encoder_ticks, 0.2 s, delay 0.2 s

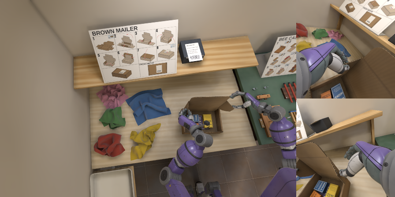R joints 65 40 -20 88 77 -55 36, 632 -182 191, 8 81 -59, 99 -10 0, 47, tips 15 18 124, 20 78 125, 4 80 125, -13 81 122. L joints 63 15 -36 113 -13 -97 121, 612 104 189, 71 -36 -60, -36 -92 13, 0, tips 15 -40 123, 20 -53 124, 4 -53 125, -12 -54 122. Torso joints 391. Base. Camera 375 358 1216, 32 -3 -95, -13 -99 -1
2789,2508,1819,3052,2919,1424,2457,47,15,18,124,20,78,125,4,80,125,-13,81,122,2764,2223,1639,3334,1902,945,3421,0,15,-40,123,20,-53,124,4,-53,125,-12,-54,122,391,0,0,2048

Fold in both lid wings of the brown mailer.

2811,2476,1794,3047,2950,1392,2409,45,15,19,124,21,75,125,4,79,125,-13,77,122,2767,2211,1632,3328,1895,940,3424,0,16,-58,116,20,-48,122,5,-45,121,-12,-52,121,391,0,0,2048
